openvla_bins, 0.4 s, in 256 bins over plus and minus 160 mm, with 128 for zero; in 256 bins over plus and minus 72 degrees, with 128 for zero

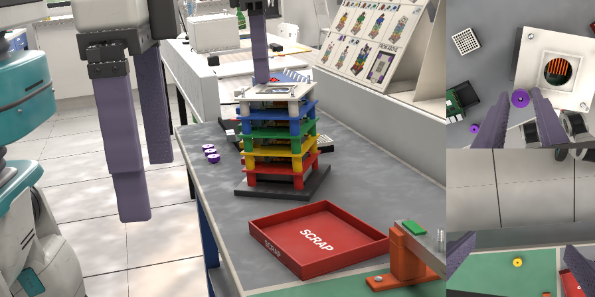R -68 25 508, 11 95 30, 4 -31 95, 128. L 71 -136 1006, 11 95 30, -11 31 -94, 33. Base. Camera 379, -11 -95 -30

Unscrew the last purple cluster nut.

128 128 128 128 128 128 255 128 128 128 129 133 130 41 128 128 128
